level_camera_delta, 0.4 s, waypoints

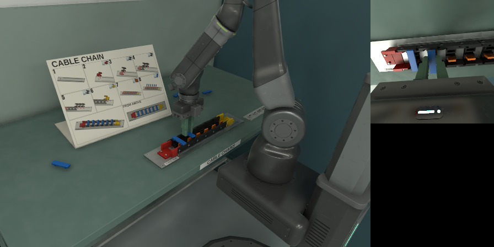R 49 540 843, 4 100 -4, 69 0 72, 15. Base. Camera 593, 4 52 86, 100 -8 0

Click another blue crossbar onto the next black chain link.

R501505500500501500485 B501499500
